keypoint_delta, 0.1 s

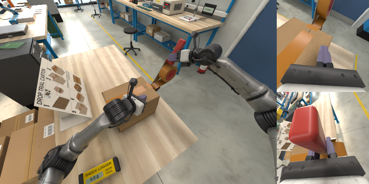R 188 306 501, -62 47 63, 78 37 50, 22. L 24 403 294, 59 46 66, 77 -5 -64, 0. Base. Head -12 50. Camera 626, 0 77 64, 100 0 0

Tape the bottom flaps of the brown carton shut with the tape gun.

R498499499518509510484493489 L502511502 E500500
